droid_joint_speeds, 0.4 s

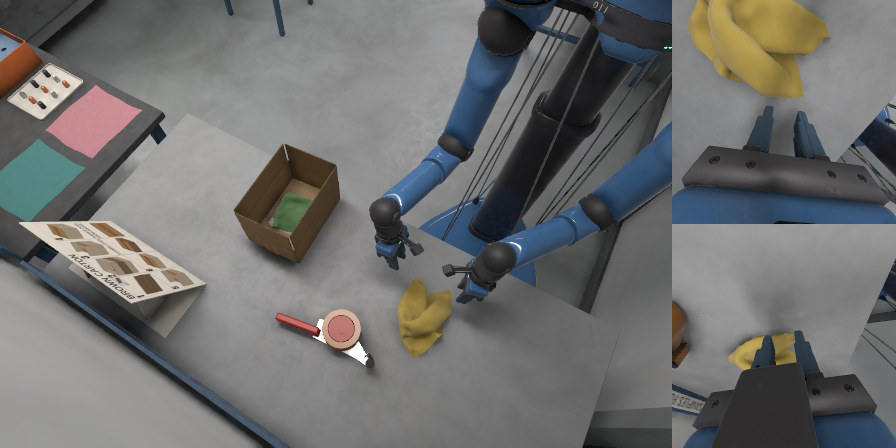R joints 11 3 104 17 -105 84, 457 -227 91, 7 28 -96, -100 2 -7, 30. L joints -33 7 97 0 -94 139, 449 -26 79, 16 -9 -98, -95 -28 -12, 31. Torso joints 764. Base. Camera 886 -109 1239, -35 -26 -90, -51 86 -5

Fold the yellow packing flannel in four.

[0.00, 0.00, 0.00, 0.00, 0.00, 0.00, 0.68, -0.06, 0.09, -0.20, 0.05, 0.10, 0.70, 0.67, 0.000, 0.000, 0.000, 0.000]
